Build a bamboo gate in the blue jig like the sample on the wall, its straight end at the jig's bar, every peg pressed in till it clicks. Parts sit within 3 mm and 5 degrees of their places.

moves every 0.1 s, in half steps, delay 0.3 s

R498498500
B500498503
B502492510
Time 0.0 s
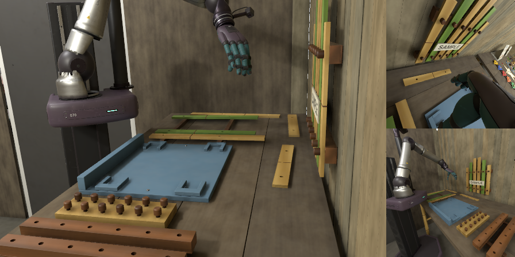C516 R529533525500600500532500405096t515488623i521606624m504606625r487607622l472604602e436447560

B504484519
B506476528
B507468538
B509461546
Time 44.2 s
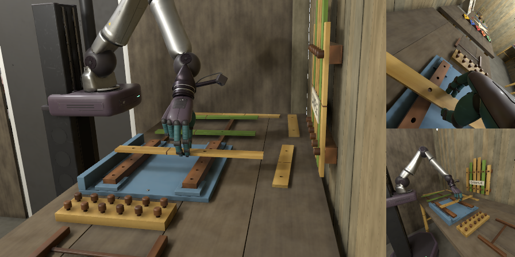C516 R486579475500600500475500403030t515524624i523569626m506569625r490542556l478542551e464461555

hold
hold
hold
R500500504
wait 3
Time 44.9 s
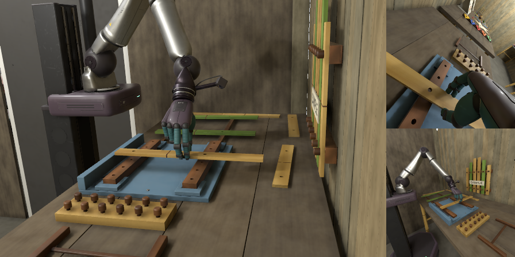C516 R486580475500600500475500403030t515524624i523569626m506569625r490542556l478542551e465462555

R498498500
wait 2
R492502501
R486508502500500498500
R486512502
R490514503500500496500
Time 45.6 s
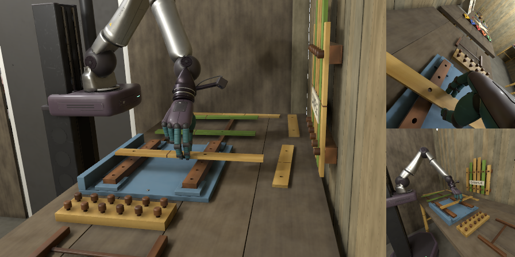C516 R486581475500600500475500403030t515524624i523569626m506569625r490542556l478542551e465462555

R494514501
R496512500
R498508500
hold
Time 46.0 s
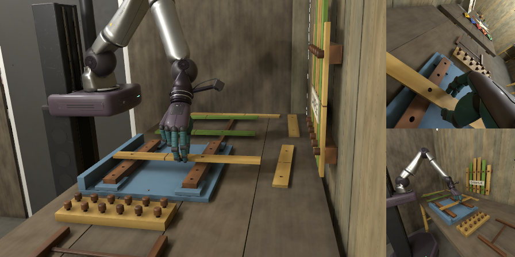C516 R485583476501600500475500403030t515524624i523569626m506569625r490542556l478542551e466462555

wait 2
Rt502516496i499492498m500492498
Rt501500500i500499500m500499500
Rt500498500i500502500m500502500
Rt500496500i500504500m500504500
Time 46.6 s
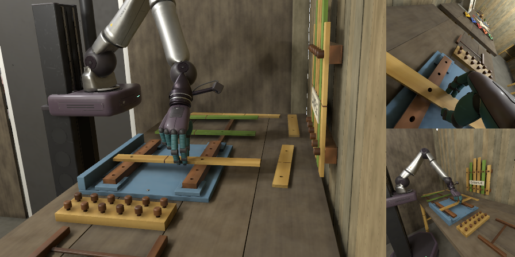C516 R484584476502600500475501403030t515524624i523569626m506569625r490542556l478542551e467463554

Ri500505500m500504500
Ri500503500m500503500
Rr500498502l500499501
Rr500498506l501498505
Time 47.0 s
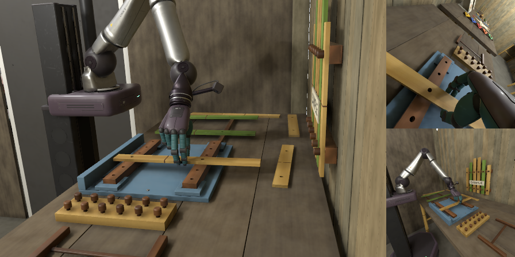C516 R484584476502600500475501403035t515521624i523571626m506571625r490542556l478542551e467463554

R498492500l500499504
R498476500t500501500l500500504
R499458506r500500502l501499504e478476516
R500444518r500500502l501499504e469464527
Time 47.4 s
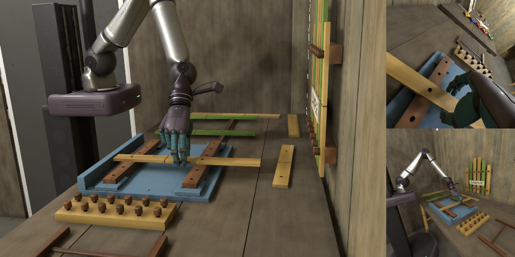C516 R485584476502600500475501403040t515519624i523574626m506574626r490541558l478541552e467463554

R506446537l501499503e470464537
R509462559r500500502e477468546
R515480582500500502500r500500502
R518492607r500500502
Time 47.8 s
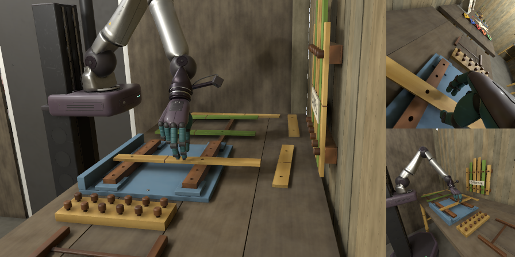C516 R485580476502600500475501403039t515520624i523574626m506574626r490540562l478539557e464460556

R522496623
R525498634e491484579
R526498638500502500500
R526500640
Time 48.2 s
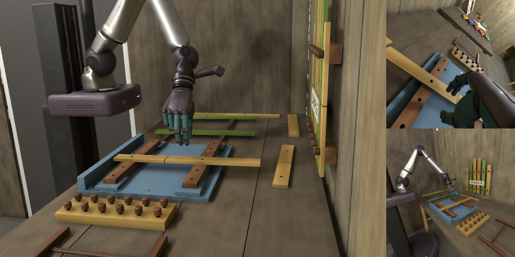C516 R487574489501600500475500403039t515520624i523574626m506574626r490540565l479539559e461455565

R526500642
R524500642e483490562
R526500640502500502500e483494558
R526500640e486498555
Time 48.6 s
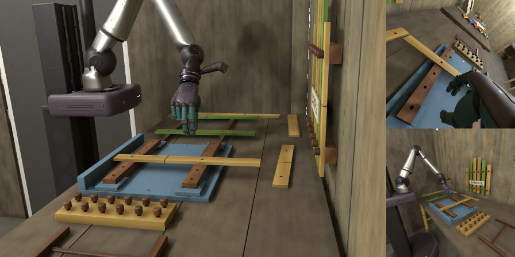C516 R492574512501600499474500403039t515520624i523574626m506574626r490540566l479539559e458452578

R524500636
R522500625
R518504607500502500500
R514512586
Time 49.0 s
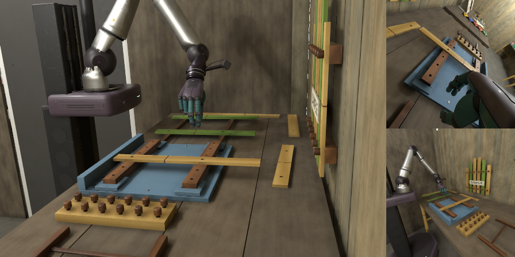C516 R496574535501600499474500403039t515520624i523574626m506574625r490540566l479539559e455451589

R511524562
R504536535
R500538516e530524520
R500530504502500500500e522518515
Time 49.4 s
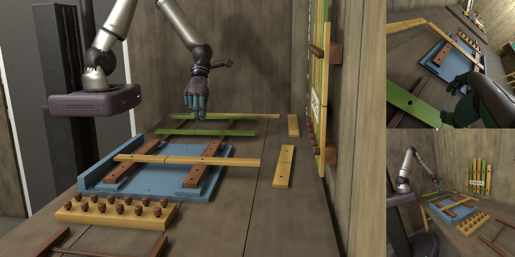C516 R500575555500600499473499404039t515520624i523574626m506574625r490540566l479539559e455451595

R498518500
hold
hold
hold
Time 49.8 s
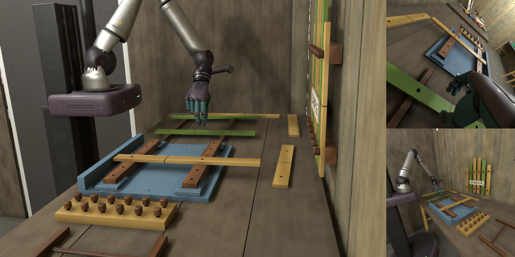C516 R501580559500600499473499404039t515520624i523574626m506574625r490540566l479539559e459455598

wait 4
R498498498
hold
hold
R498510498t500497500i500502500m500502500
R498522498
R498534500e527520497
